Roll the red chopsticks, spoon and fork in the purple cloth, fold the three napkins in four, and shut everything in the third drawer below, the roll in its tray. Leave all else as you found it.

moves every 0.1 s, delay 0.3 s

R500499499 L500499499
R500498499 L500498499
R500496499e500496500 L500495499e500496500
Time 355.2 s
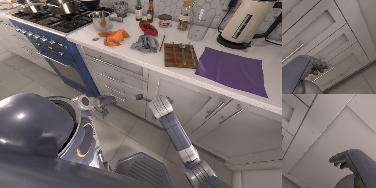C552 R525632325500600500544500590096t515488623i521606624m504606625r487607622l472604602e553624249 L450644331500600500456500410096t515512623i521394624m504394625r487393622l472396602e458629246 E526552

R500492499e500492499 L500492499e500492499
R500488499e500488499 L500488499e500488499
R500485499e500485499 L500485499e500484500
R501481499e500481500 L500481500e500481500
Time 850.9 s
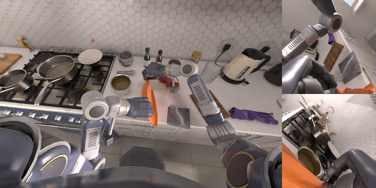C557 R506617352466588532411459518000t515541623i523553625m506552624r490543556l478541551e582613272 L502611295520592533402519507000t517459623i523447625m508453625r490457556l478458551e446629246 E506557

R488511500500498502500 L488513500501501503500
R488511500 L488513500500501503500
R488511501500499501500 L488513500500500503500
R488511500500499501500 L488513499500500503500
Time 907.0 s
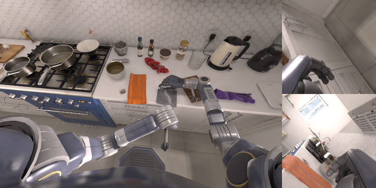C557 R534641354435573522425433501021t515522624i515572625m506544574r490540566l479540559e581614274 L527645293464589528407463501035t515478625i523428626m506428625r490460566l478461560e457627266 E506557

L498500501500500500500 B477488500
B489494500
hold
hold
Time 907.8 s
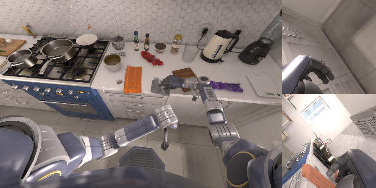C557 R534642353435573521425433501021t515522624i515572625m506544574r490540566l479540559e583614270 L527645293464589528407463501035t515478625i523428626m506428625r490460566l478461560e458627262 E506557

hold
hold
hold
hold
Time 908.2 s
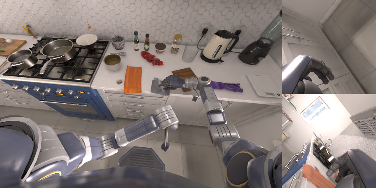C557 R534641353435573522425433501021t515522624i515572625m506544574r490540566l479540559e582614271 L527645293464589528407463501035t515478625i523428626m506428625r490460566l478461560e458627263 E506557

Rt500498500i500503500m500500501
Rt500491502i501512502m499501513
Rt500479502i503522502m498517537
Rt500472499i506524499m498539546
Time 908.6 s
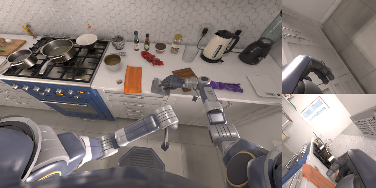C557 R534641353435573522425433501021t515522624i515572625m506544574r490540566l479540559e583614271 L527645293464589528407463501035t515478625i523428626m506428625r490460566l478461560e458627263 E506557

Rt500476497i505520497m499558534
Ri505512497m502542513
Rm502526501
hold
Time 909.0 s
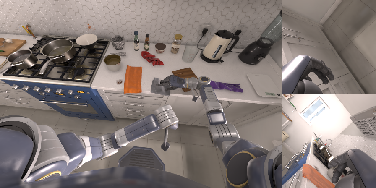C557 R534641353435573522425433501080t515494625i520598627m504580624r490540566l479540559e582614271 L527645293464589528407463501035t515478625i523428626m506428625r490460566l478461560e458627263 E506557

hold
Rt500502501i501498501m500499501 Li500501500
R498499499500501500500t500501500i500499500m500499500 L496499500500499499500t500502500i500499500m500499500
R497498498499502501500t500502501i500498501m500498501 L493497502499497497500t500503500i500498500m500497500
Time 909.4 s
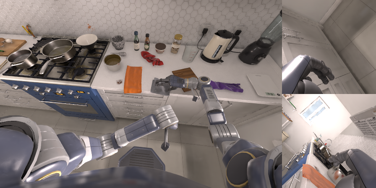C557 R534641353435573522425433501096t515488623i523606624m506606625r490540566l479540559e582614271 L527645293464589528407463501035t515478625i523428626m506428625r490460566l478461560e458627263 E506557

R496496498498504501500m500499500 L487496504499494495500
R494495498497505501500t500503501 L483494507498491494500t500503500i500497500m500497500
R493494497497507502500t500501500i500499500m500499499 L478493509497489492500
R492493497497508503500t500501501i500498501m500498500 L475492510497488491500t500503500i500497500m500498500
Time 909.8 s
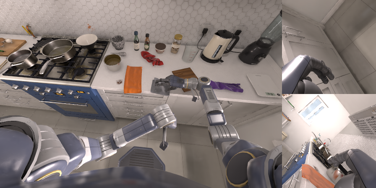C557 R533641353435573522426433504096t515490624i523603625m506604626r490540566l479540559e582615269 L525644294467591525406466497039t515480625i523427626m506426625r490460566l478461560e456628261 E506557

R492492497496508503500t500505501i500497501m500498500r500500499 L474492510498487491500
R492492497496508503500t500501500i500499500m500499500r500499500 L474491510497487490500t500503500i500498500m500498500
R492493497496508503500t500506501i500498500m500497500r500500499 L474491511497487490500t500502500
R492493497496508502500t500501500r500500501 L474492511497487491500t500502500i500498500m500497500
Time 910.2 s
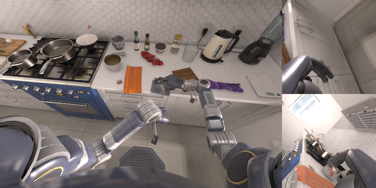C557 R531638353435572526429431514096t515491624i523602625m506602625r490540566l479540559e580618264 L517642297474595517404477484044t515483625i523424626m506424625r490460566l478461560e451629256 E506557

R492493497496508502500t500502501r500501500 L475493511497487491500i500498500m500498500
R492493497496508503500t500507502i500496501m500495501r500500498l500500498 L475492510497487490500t500503500i500497500m500497500
R492493497496508503500t500499500i500501500m500499500r499500500l500499500 L474492510497487490500
R492493497497508502500t500502500i500498500m500497500r500500499l500500499 L474492510497487491500t500503500i500497500m500498500
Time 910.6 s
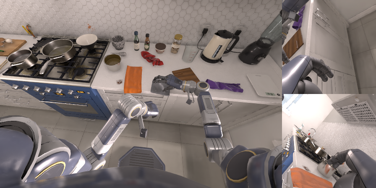C557 R528635352436571529434430527089t515496625i523600626m506600625r490540566l479540559e577622258 L506638302486599508407490466049t515485625i524422626m507421625r490460566l478461560e445629248 E506557

R493493497497508502500t500495498m500500499r500500501l500500501 L474492510497487491500
R492493497496508503500t500499499i500497500m500499500 L475493510498487490500t500502500i500498500m500498500
R490494497496509503500t500497499i500501500m500499500 L477493511499488490500
R489495496497509503500t500506501i500498500m500495500r500500499l500500499 L479494512501489490500t501502500i500499500m500498500
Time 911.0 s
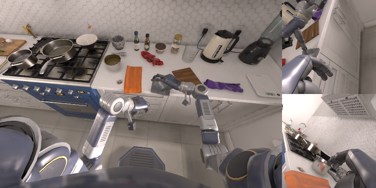C557 R525632352437570533441429539083t515499626i523598626m506597625r490540565l479539559e573625253 L496635307500600502415501448054t514488625i524418626m507419625r490460566l478461560e443629241 E506557

R487496494499509504500t500501500i500501500m500499500r500500501l501500500 L482496513503490489500i500499500
R485497493499509504500t500507501i500497500m500497500r500500499l500500499 L484497514505491489500t500502500i500498500m500498500
R483499492500509504500t500499499i500499499m500501500r500500501l500500501 L486498514507491489500
R483499492500510504500t500501500i500501500m500498500 L487498515509491489500t500502500i500498500m500498500
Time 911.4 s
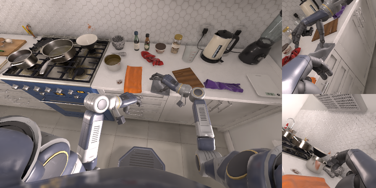C557 R521630351438569537451429550081t515499625i523596626m506594625r490540565l479539559e567627247 L487632312515599503426513434058t515490625i524417626m507417625r490460566l478461560e443628235 E506557

R483499493500510504500t500507501i500498501m500494500r500500498l500500499 L488499515509491489500
R483499493500510504500t500499500i501500500m500499500r499500500l501500500 L488499515509492489500t500502500i500498500m500498500
R483500492500510504500t500503500i500496500m500498500r500500499l500500499 L488499515509492489500
R483499492500510504500t500496499i500501499m501502500r500500501l500500501 L489499515509491489500t500502500i500498500
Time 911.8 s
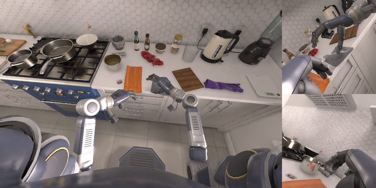C557 R514630348440565546463426557079t515501625i523596626m506593625r490540566l478539560e557629238 L482631320530594516440532427062t515492625i524415626m507415625r490460566l478461560e444626227 E506557

R482499492500510504500t500499499i500498499 L489499515508491489500
R482499492500510504500i500501500m500498500e479495481 L489498515508491488500t500502500i500498500m500498500
R483499493500509504500t500508501i500496501m500494500r500500499l501500499e480494482 L489498516509491488500
R483499493501510504500t500501500i500499500m500499500r500500501l501500500e482494483 L489499515509492489500t500502500m500498500
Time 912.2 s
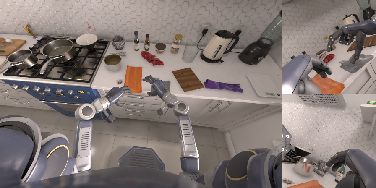C557 R507629346444562555476425561075t515502625i523594626m506591625r490540565l478539559e547629229 L477631327542585533456551426065t515493625i524413626m507413625r490460566l478461560e446624220 E506557

R482500493501510504500t500505500i500496500m500499500r500500499l500500499e485494483 L489500515509492489500i500499500
R483499492500509504500t500498499i500501499m500502500r500500501l500500501 L489499515509491489500
R485498493500508504500t500501500i500499500m500499500 L491499513508492490500
R488499494500507503500t500498500m500501500 L493499510506494492500
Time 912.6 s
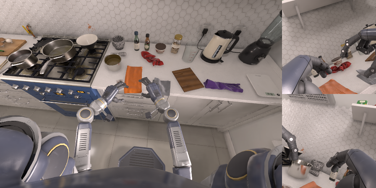C557 R499629343449558563491423564069t515505625i523591626m506588625r490540566l479539559e539626221 L472630335551571548475566429069t515495625i524411626m507411625r490460566l478461560e447623218 E506557

R491501496500505502500t500499500 L495499507504495494500
R495500497500504501500 L497499505503497496500
R498499498500502501500
hold
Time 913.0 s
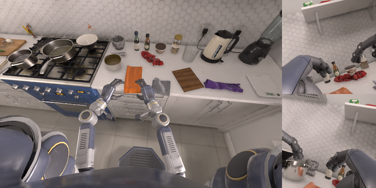C557 R493629341453556568502423564069t515505625i523590626m506588625r490540566l479539560e534624215 L468629342554558561493575434070t515496625i524411626m507411625r490460566l478461560e449624219 E506557

hold
hold
hold
hold
R501499499 L501499498
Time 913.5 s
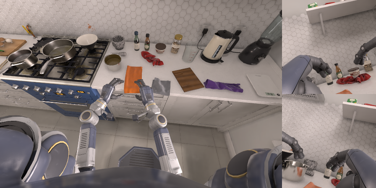C557 R492629341454556569504424564070t515504625i523590626m506589625r490540566l479539560e529622214 L468629343554556563496576436070t515496625i524411626m507411625r490460566l478461560e449624219 E506557

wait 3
R501501499e500502500 L501501499
R501506499e500507500 L501506499e499507500
R501513499e500514500 L501513499e499514500
R500520499e499519500 L500520499e500519500
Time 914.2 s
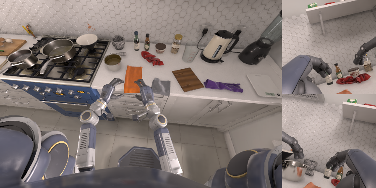C557 R492629341454556569504424564070t515504625i523590626m506589625r490540566l479539560e530622214 L468629342554556563496576436070t515496625i524411626m507411625r490460566l478461560e449624219 E506557

R500526499e494519499 L500525499e501521500
R500526499e492518499 L500526499e501521500
R500523499e496519500 L500522499e500521500
R500520499e500521500 L500519499e500521500
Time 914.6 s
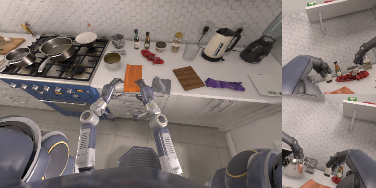C557 R493629341454556569504424564070t515504625i523590626m506589625r490540566l479539560e529622214 L468629343554556563496576436070t515496625i524411626m507411625r490460566l478461560e449624219 E506557

R499518497e502522500 L499518498e500521500
R499519497e501521499 L499519498e500521500
R499520498e500521500 L500520498e500520500
R499520499e500521500 L500520499e500520500
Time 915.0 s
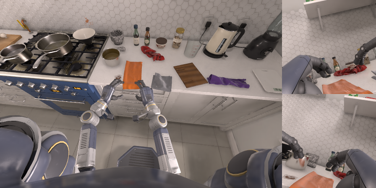C557 R492631341454556569504424564070t515504625i523590626m506589625r490540566l479539560e527621213 L468631342554556563495576436070t515496625i524411626m507411625r490460566l478461560e448624219 E506557

R499519499e500521500 L499519499e500520500
R499517498e502521500 L499517499e500520500
R500513498e508523500 L499513498e499520499
R500506498e509517501 L500506498e499513499
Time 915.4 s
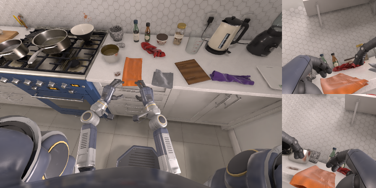C557 R492631341454556569504424564070t515504625i523590626m506589625r490540566l479539560e527621213 L468631342554556563496576436070t515496625i524411626m507411625r490460566l478461560e449624219 E506557

Re504506501 L501501499
hold
hold
hold
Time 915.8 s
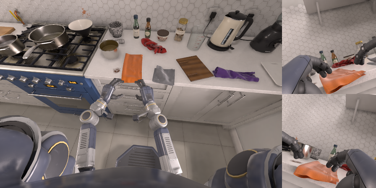C557 R493629341454556569504424564070t515504625i523590626m506589625r490540566l479539560e530622214 L468629343554556563496576436070t515496625i524411626m507411625r490460566l478461560e449624219 E506557

hold
Re504502501
Re510504502
Rt500499500i500501500e512504503
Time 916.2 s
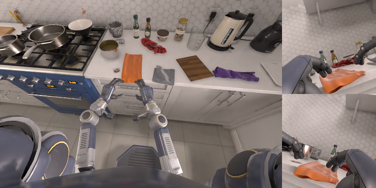C557 R493629341454556569504424564070t515504625i523590626m506589625r490540566l479539560e530622214 L468629343554556563496576436070t515496625i524411626m507411625r490460566l478461560e449624219 E506557

R501501502501500500500t500502500i500500499m500498500e502501503 L501501501502500500500t500498500i500501500m500502500
R501502505503500500500t500508500i500497500m500495500r500500498l500500498e487497504 L501503505504499500500t500493500i500503500m499504500r500500498l501500498
R501502510506500499500t500502500i500499500m500498500r500500499l500500499e479496508 L501505510506499499500t500498500i500501500m500502500r500500499l501500500
R501502515508500499500t500509500i500495501m500495500r500500498l500500498e478497513 L502507514507500499500t500491500i500505500m500505500r500500498l500500499
